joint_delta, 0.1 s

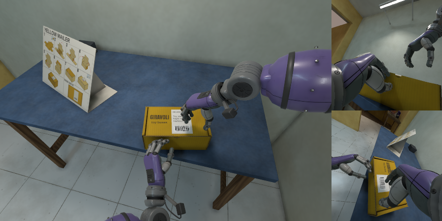R joints 109 47 -110 106 81 -39 6, 473 -103 157, -5 -9 -100, 55 83 -10, 52, tips 15 15 125, 21 82 125, 4 81 125, -13 79 122. L joints 23 17 -63 84 -102 -65 163, 430 -9 77, 86 -45 -25, -49 -56 -67, 20, tips 15 -29 124, 21 -65 125, 4 -64 125, -12 -65 121. Torso joints 481. Base. Head 0 48. Camera 139 0 590, 67 0 -74, 0 -100 0

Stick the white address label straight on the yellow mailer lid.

R535578507570495487531500t500499500i500499500m500499500r500502500 L511494504487505507504501t500500500i501500500m500499500r500500500 B500500500
